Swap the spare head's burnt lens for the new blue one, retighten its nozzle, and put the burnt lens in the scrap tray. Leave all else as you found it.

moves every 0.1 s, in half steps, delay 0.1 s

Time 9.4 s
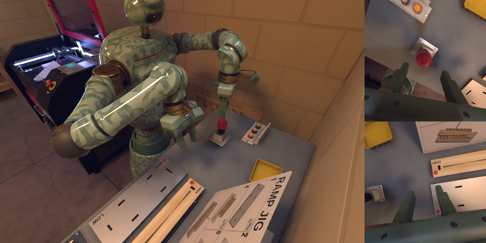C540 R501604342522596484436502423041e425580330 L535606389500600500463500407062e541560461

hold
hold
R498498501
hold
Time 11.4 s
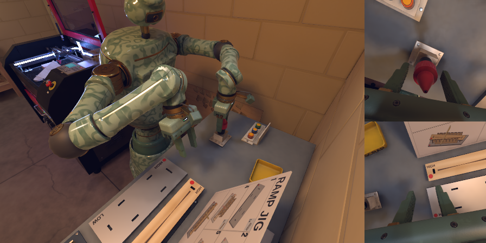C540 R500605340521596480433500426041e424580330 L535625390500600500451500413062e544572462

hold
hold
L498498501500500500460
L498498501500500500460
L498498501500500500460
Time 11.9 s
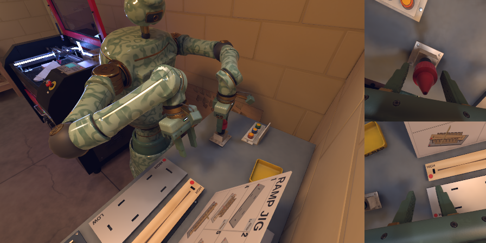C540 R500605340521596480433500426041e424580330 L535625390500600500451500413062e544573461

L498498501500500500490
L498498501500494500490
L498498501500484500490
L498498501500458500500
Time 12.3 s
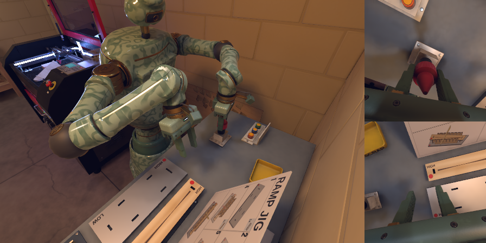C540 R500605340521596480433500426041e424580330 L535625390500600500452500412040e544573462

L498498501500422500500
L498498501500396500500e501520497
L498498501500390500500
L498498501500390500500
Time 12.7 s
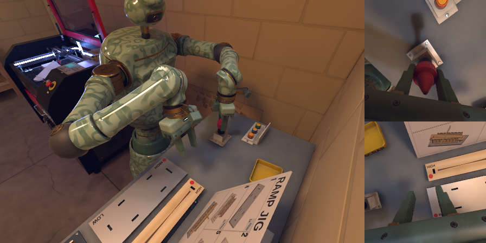C540 R500605340521596480433500426041e424580330 L535625390500600500502500400040e544575461

L498498501500388500500
L498500501501386502500e496522498
L498500501501388502500
L498500501501388502500
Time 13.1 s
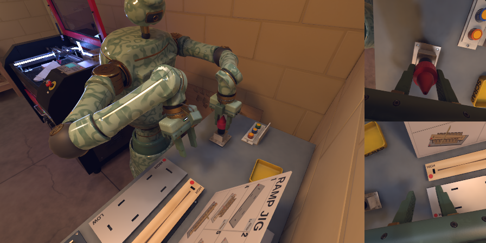C540 R500605340521596480433500426041e424580330 L535625390500600500581499441040e544579461

L499500503501388502500
L498500501501388502500e500502500
L498500501501388502500
L498500501501388502500e500498500
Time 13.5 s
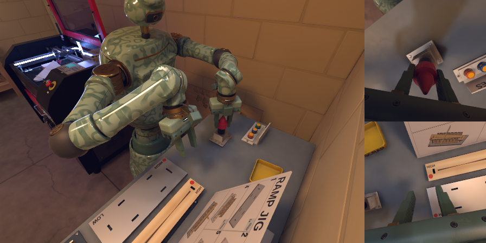C540 R500605340521596480433500426041e424580330 L535625390501600500598499519040e544581461

L498500501501388502500e501494502
L498500501501390502500
L498500501499388503500e501502502
L498500501499388503500
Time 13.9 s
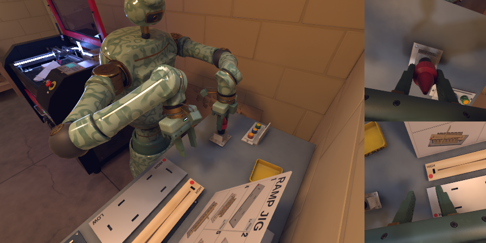C540 R500605340521596480433500426041e424580330 L535625390501600500553499585040e543581461

L498500501499388503500e501502502
L498500501499388503500
L498500501499390503500e502500499
L498500501498390501500
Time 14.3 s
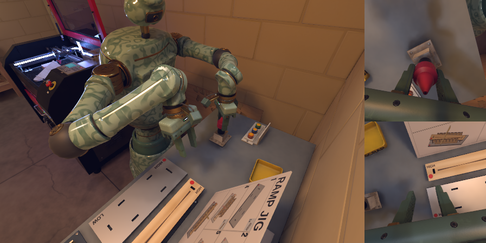C540 R500605340521596480433500426041e424580330 L535625390501600500474500596040e543581461

L498500501498388501500e503500501
L498500501500388500500
L498500501500388500500e501500502
L498500501500388500500
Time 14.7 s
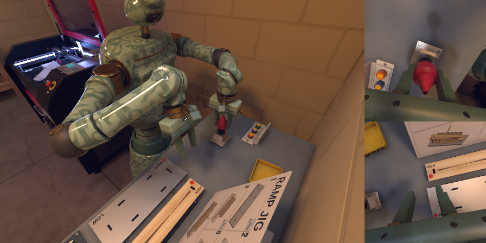C540 R500605340521596480433500426041e424580330 L535625390500600500411500546040e543581461

L498500501500388500500
L498500501500412500500
L498500501500456500500
hold
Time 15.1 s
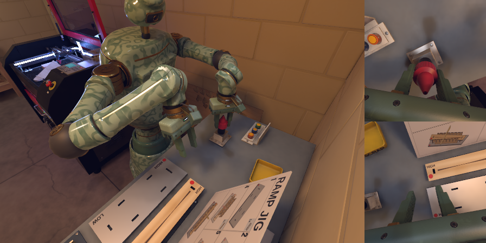C540 R500605340521596480433500426041e424580330 L535625390500600500402500483040e543583460

hold
L498500501500518500510
L498500501500538500500
L498498501498570501500
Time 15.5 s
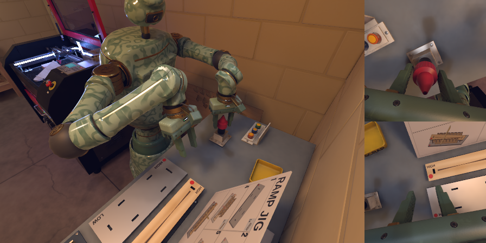C540 R500605340521596480433500426041e424580330 L535625390500600500401500486050e543583460

L500496500498598501500
L500498500500610500500
L500498500499610498500
L498498501499612498500
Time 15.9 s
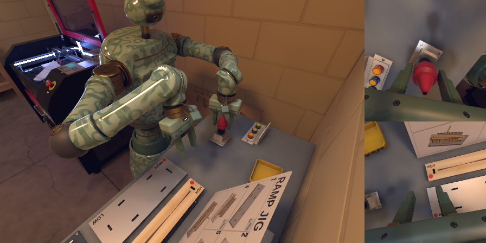C540 R500605340521596480433500426041e424580330 L534625390500600500415500553050e544579461

L499498503500614500500
L500498500500612500500
L500498500498612501500
L498498501498612501500e501490502
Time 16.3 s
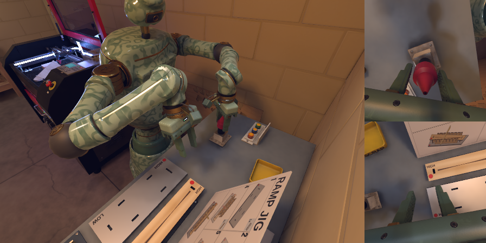C540 R500605340521596480433500426041e424580330 L535625390500600500483500598050e544574461

L498498501499614498500
L498500501499614498500
L500498500500612500500
L500498500500612500500
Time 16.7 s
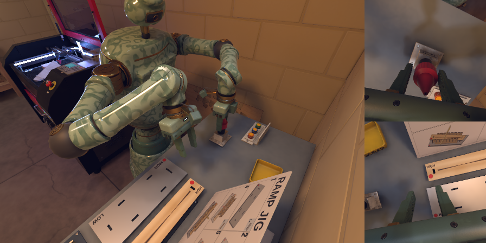C540 R500605340521596480433500426041e424580330 L534625390500600500553500585050e544571462

L500498500498614501500
L498498501497614499500
L500498500499612498500
L500498500499612498500
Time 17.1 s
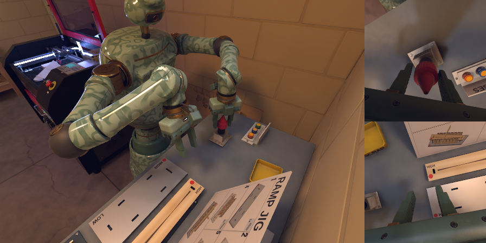C540 R500605340521596480433500426041e424580330 L534625390500600500600500507050e544568462

L498498501500612500500e499498498
L499500503500612500500
L500500500500612500500
L500498500500612500500
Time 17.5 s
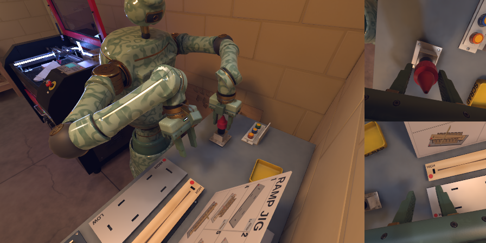C540 R500605340521596480433500426041e424580330 L535625390500600500573500432050e543566462

L498498501500606500500
L499498503500568500500
hold
L500498500
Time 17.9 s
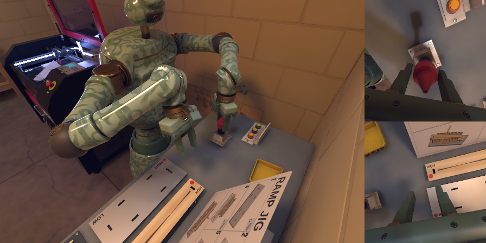C540 R500605340521596480433500426041e424580330 L535625390500600500520500402050e543564461

hold
L498500501500498500460
L498500501500484500460
L500498500500464500460
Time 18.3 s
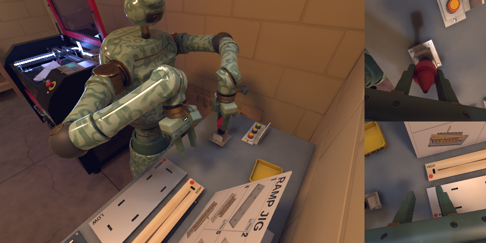C540 R500605340521596480433500426041e424580330 L534625390500600501522501402040e542564461

L500498500500432500500
L500498500500404500500
L500498500500390500500
L500498500500388500500
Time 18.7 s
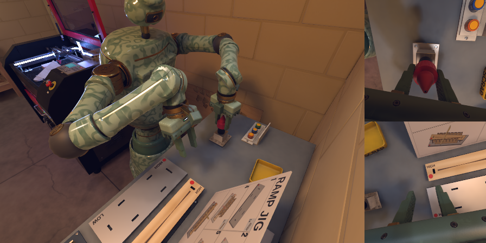C540 R500605340521596480433500426041e424580330 L535625390500600500570500429040e543565461

L499498503500388500500
L499500503500388500500e505518501
L499500503500390500500
L497500502500390500500
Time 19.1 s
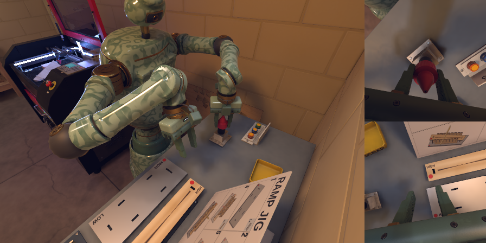C540 R500605339521596481433500426041e424580330 L535625389500600500600500503040e543567462

L497500502501388502500
L497500502501388502500
L497500502501390502500
L497500502501390502500
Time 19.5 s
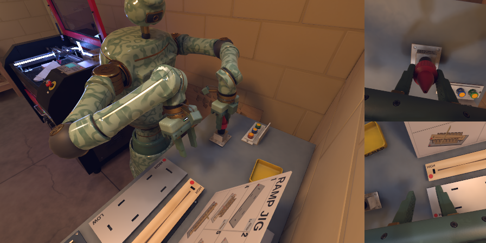C540 R500605340521596480433500426041e424580330 L535625390501600500566500575040e544570462

L497500502501390502500e501522497
L497500502501388502500
L496500500499388503500
L496500500499388503500
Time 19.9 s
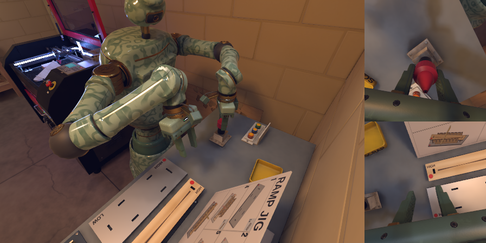C540 R500605340521596480433500426041e424580330 L535625390501600500501500600040e544573462

L496500500499390503500
L496500500499390503500
L496500500499388503500
L496500498499390503500e495526496
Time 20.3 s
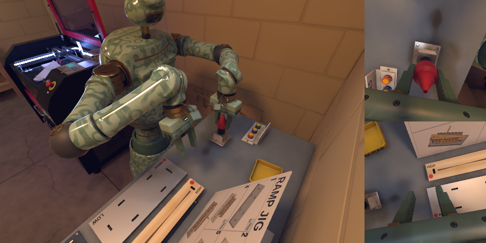C540 R500605340521596480433500426041e424580330 L535625390501600500421501561040e544577461

L496500498499390503500
L497500499499396503500
L499500498499434503500
hold
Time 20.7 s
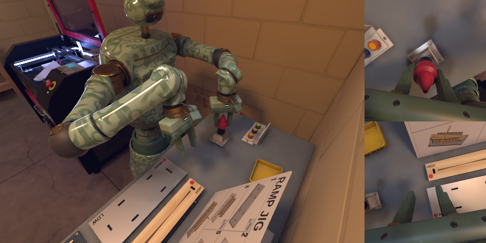C540 R500605340521596480433500426041e424580330 L535624390501600500401501490040e543581461

L499500498498496501500
hold
hold
L499500498498518501510
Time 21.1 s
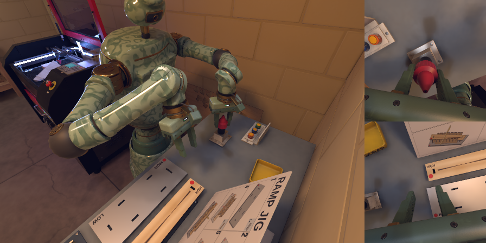C540 R500605340521596480433500426041e424580330 L535624390501600500401501485040e543582461

L499500498498540501500
L499500498498568501500
L500500500500592500500
L498498501500602500500
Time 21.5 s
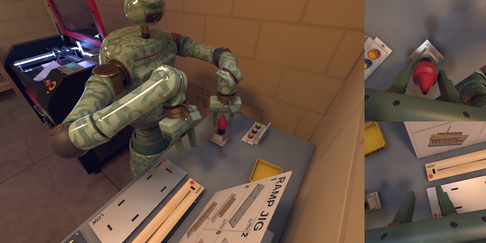C540 R500605339521596480433500426041e424580330 L535625390500600500402500521050e544580461

L498498501500604500500
L500498500498604501500
L500498500498604501500e502490503
L500498500500604500500
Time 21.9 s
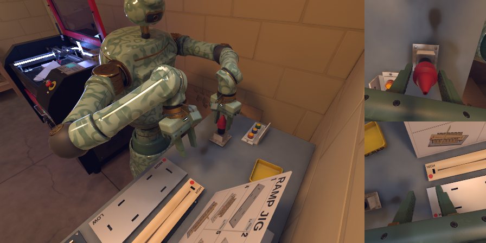C540 R500605339521596480433500426041e424580330 L535625390500600500444500583050e544576461

L498500501499604498500
L498498501499604498500
L500498500500606500500
L498498501500606500500
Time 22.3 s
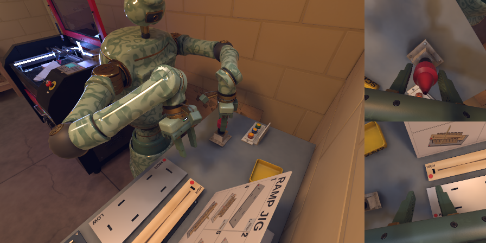C540 R500605340521596480433500426041e424580330 L535625390500600500518500598050e544573462

L498498501498604501500
L500498500497604499500
L500500500499604498500
L498498501500604500500
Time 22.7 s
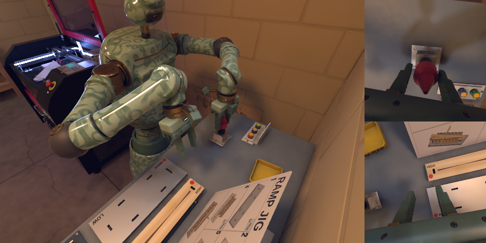C540 R500605340521596480433500426041e424580330 L535625390500600500581500558050e544569462

L498498501500604500500e499496498
L500498500499604498500
L501500502499606498500
L498498501500604500500
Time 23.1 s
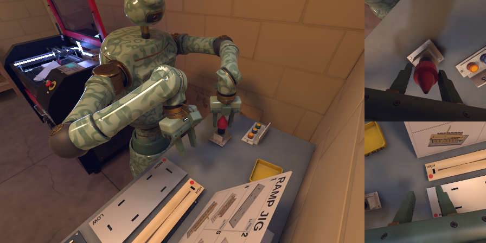C540 R500605340521596480433500426041e424580330 L535625390501600500599499485050e543567461

L498498501500604500500
L500498500500604500500
L500498500500604500500
L498500501500604500500
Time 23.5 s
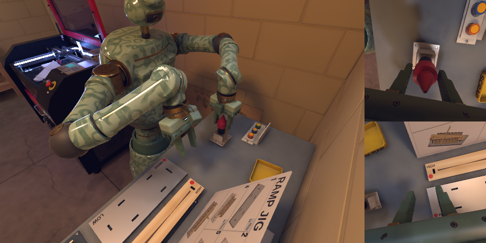C540 R500605340521596480433500426041e424580330 L535625390500600500561500420050e543565461

L498500501498598501500
L499498503500560500500
L501498502500522500500
hold
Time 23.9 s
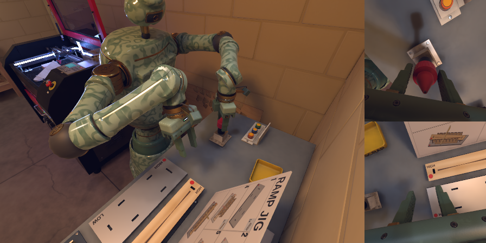C540 R500605340521596480433500426041e424580330 L535625390500600500509500400050e542563461

hold
L500500500500482500460
L498500501500462500460
L500498500500434500460
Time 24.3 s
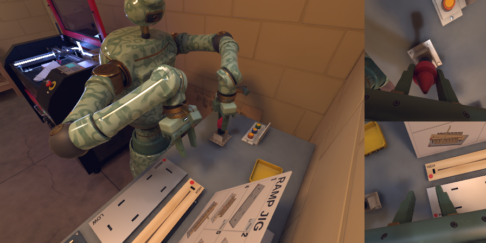C540 R500605340521596480433500426041e424580330 L535625390500600500517500401040e542563461

L500498500500410500500e503512498
L500498500500398500500
L500498500500394500500
L500498500500394500500
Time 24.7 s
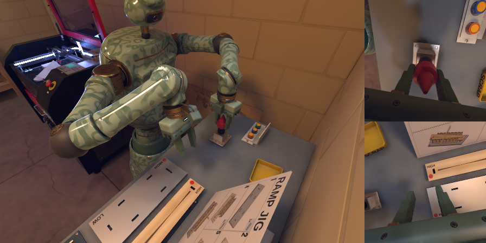C540 R500605340521596480433500426041e424580330 L535625390500600500573500432040e543565462

L498498501500396500500
L498498501501396502500
L498498501501396502500
L498500501501396502500e502518499
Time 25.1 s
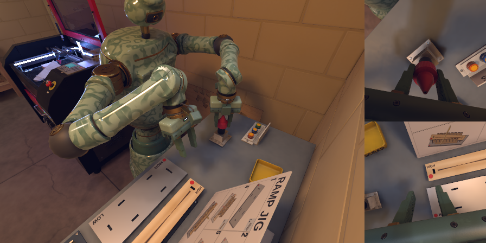C540 R500605340521596480433500426041e424580330 L535625390500600500600500503040e543567462

L498500501501396502500
L498500501501396502500
L498500501501394502500
L497500499501396502500
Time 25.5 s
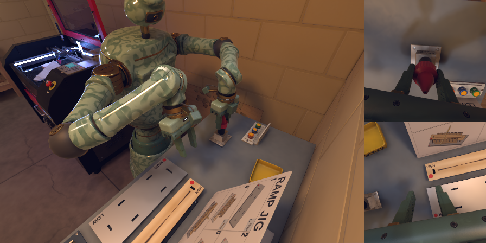C540 R500605340521596480433500426041e424580330 L535625390501600500576499564040e544569462

L497500499499396503500
L497500499499396503500
L497500499499396503500e502522499
L497500499499394503500
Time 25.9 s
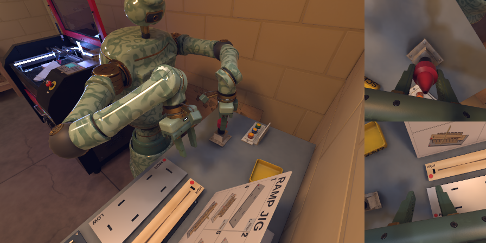C540 R500605340521596480433500426041e424580330 L535624390501600500510500599040e544572461

L497500499499396503500
L497500499499396503500
L497500499499396503500
L497500499498396501500
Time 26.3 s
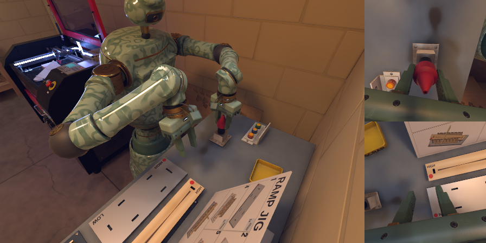C540 R500605340521596480433500426041e424580330 L535624390501600500431500572040e544576461

L497500499498394501500
L497500499499394503500e497530499
L497500499498402501500
L499500498498438501500
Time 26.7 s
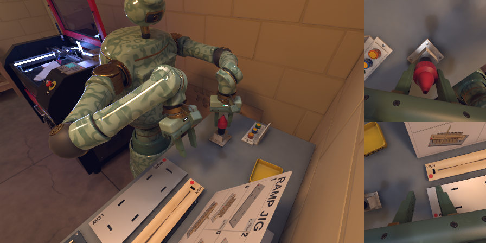C540 R500605340521596480433500426041e424580330 L535624390500600500401500513040e544580461

hold
hold
hold
L499500498498516501510
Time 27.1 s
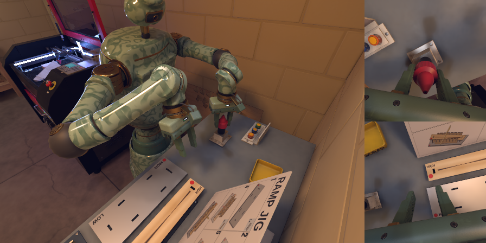C540 R500605340521596480433500426041e424580330 L535624390500600500401500485040e543581460

L499500498498538501500
L499500498498568501500
L498500501500592500500
L499498503500602500500
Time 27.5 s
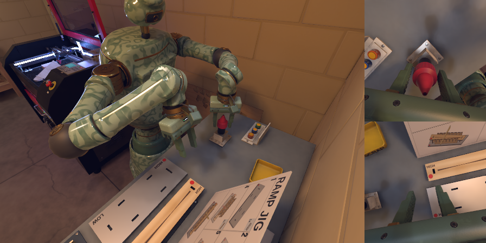C540 R500605339521596480433500426041e424580330 L535625389500600500402500521050e543580461

L501498502500604500500
L500498500498604501500
L500498500498604501500
L500498500499604498500
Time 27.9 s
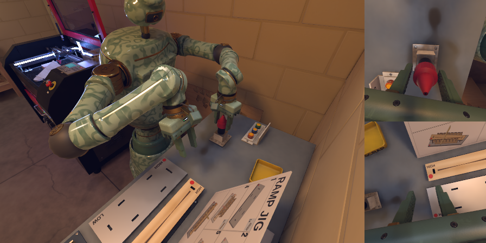C540 R500605339521596480433500426041e424580330 L535625390500600500444500583050e544576461

L498498501499604498500
L498498501500604500500
L501498502500604500500
L500498500498604501500e501494502
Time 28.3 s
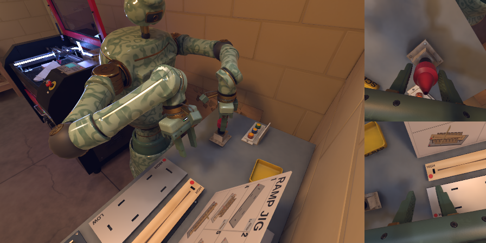C540 R500605340521596480433500426041e424580330 L535624390500600501517499598050e544572461

L498500501498606501500
L498500501499604498500
L500498500499604498500
L498498501500604500500
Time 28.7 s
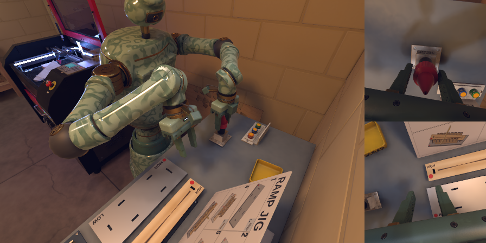C540 R500605340521596480433500426041e424580330 L535625390500600500581500558050e544570462

L498498501500604500500
L500498500498604501500
L500498500498604501500
L500498500499604498500
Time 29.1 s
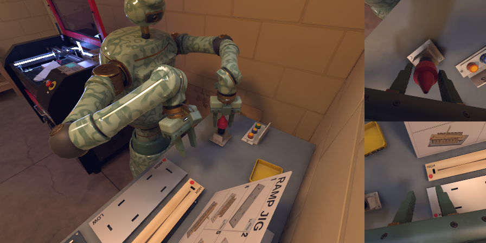C540 R500605340521596480433500426041e424580330 L535625390500600500599500485050e543566461

L498498501499604498500
L498500501500606500500
L499500503500606500500
L500498500500604500500
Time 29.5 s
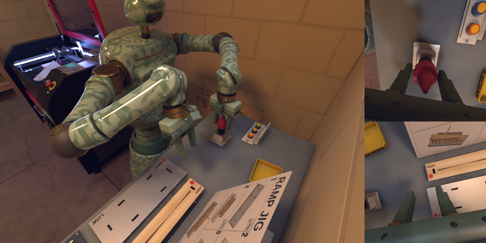C540 R500605340521596480433500426041e424580330 L535625390500600500560500420050e543564461

L500498500500596500500e499502498
L498500501500560500500
hold
L500498500500504500500
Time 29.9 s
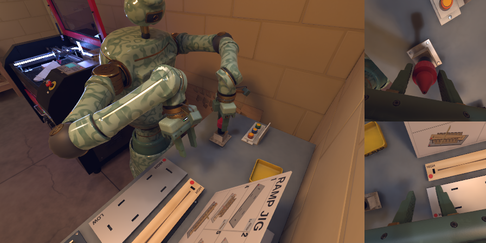C540 R500605340521596480433500426041e424580330 L535625390500600500509500400050e542564461

hold
hold
L499498503500482500460
L499498503500462500460
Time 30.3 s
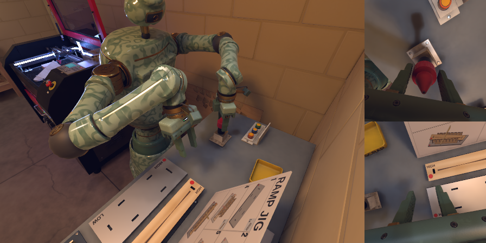C540 R500605340521596480433500426041e424580330 L535625389500600500509500400050e542564461

L499498498497434499460
L499498498499410498500
L500498500500398500500
L500498500500394500500
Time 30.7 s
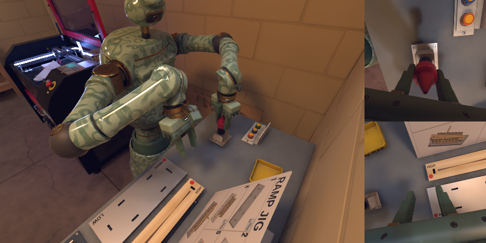C540 R500605340521596480433500426041e424580330 L535624390500600501551501414040e542564461

L500498500500394500500
L500498500500394500500
L500498500500394500500
L498496501500396500500
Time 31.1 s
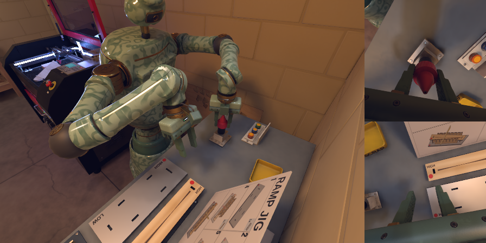C540 R500605340521596480433500426041e424580330 L535624390500600500599500484040e543566461

L498496501500396500500
L498496501500396500500e502516499
L498496501500394500500
L498496501501394502500
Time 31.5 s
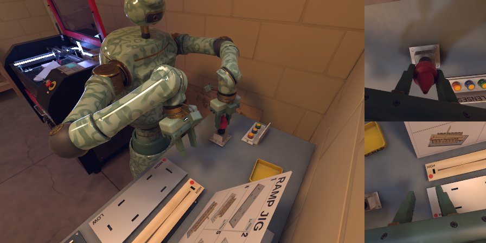C540 R500605339521596480433500426041e424580330 L535624390500600500582500557040e544568462

L498496501501396502500
L497496499501396502500
L497496499501396502500
L497496499501396502500
